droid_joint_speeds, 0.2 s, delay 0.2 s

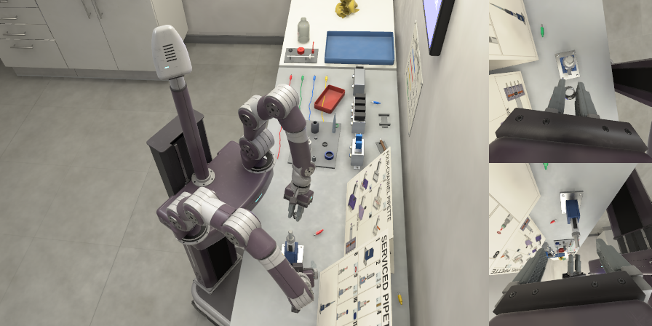R joints 0 41 26 73 -143 -78 30, 418 -55 252, -48 58 -66, -77 -64 -1, 94. L joints 0 4 31 135 69 20 31, 284 116 237, 5 -32 -95, -99 -14 0, 22. Torso joints 795. Base. Camera 866 -647 1707, -47 44 -76, 76 64 -10

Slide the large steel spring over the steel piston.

[0.00, 0.21, -0.46, 0.35, 0.01, 0.08, -0.06, 0.00, -0.32, -0.02, 0.12, -0.27, -0.26, 0.06, 0.32, 0.79, 0.005, 0.000, 0.000, 0.00]
